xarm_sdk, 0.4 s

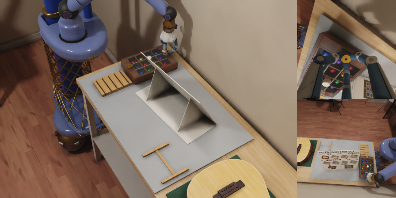R 426 407 82, 0 0 -100, 100 4 0, 19, tips 0 -19 146, 14 10 145, -14 8 146. Base. Camera 1755 -520 1441, -58 35 -73, 52 86 0
arm.set_servo_cartesian([425.6, 407.3, 81.9, -180.0, 0.2, 92.2])
arm.set_gripper_position(113)
arm.move_thumb(0.0, -18.8, 146.1)
arm.move_index(14.4, 9.6, 145.5)
arm.move_middle(-14.0, 8.2, 146.4)
base.move(0.0, 0.0, 0.0)

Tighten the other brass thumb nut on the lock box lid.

arm.set_servo_cartesian([425.8, 407.3, 81.6, -180.0, 0.2, 92.2])
arm.set_gripper_position(156)
arm.move_thumb(0.0, -23.1, 146.2)
arm.move_index(18.5, 11.3, 145.5)
arm.move_middle(-17.8, 10.0, 146.5)
base.move(0.1, 0.2, 0.0)
